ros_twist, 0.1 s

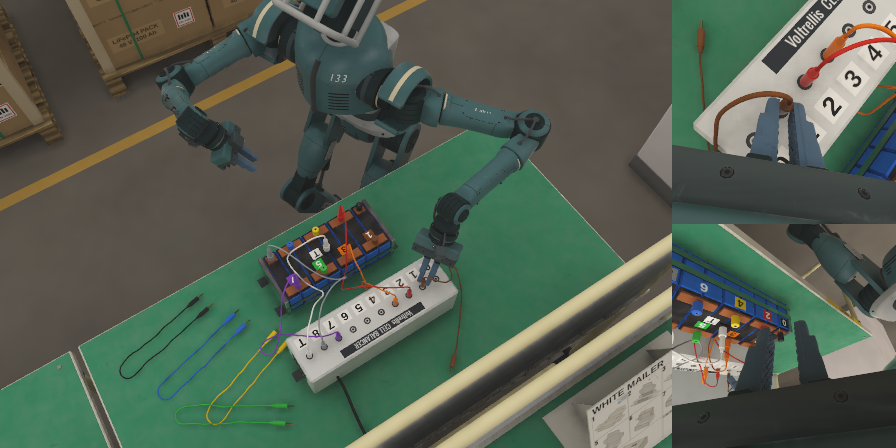R 392 -24 265, -32 44 -84, -82 -58 1, 20. L 356 500 158, 57 8 -82, 15 -99 0, 10. Base. Camera 938 740 1617, -35 -31 -88, -61 79 -4

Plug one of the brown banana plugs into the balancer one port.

right_twist: {linear: {x: 0.000, y: 0.000, z: 0.000}, angular: {x: 0.00, y: 0.00, z: 0.00}}
right_gripper: {position: 0.020}
left_twist: {linear: {x: 0.000, y: 0.000, z: -0.050}, angular: {x: 0.00, y: 0.00, z: 0.00}}
left_gripper: {position: 0.000}
cmd_vel: {linear: {x: 0.000, y: 0.000}, angular: {z: 0.00}}
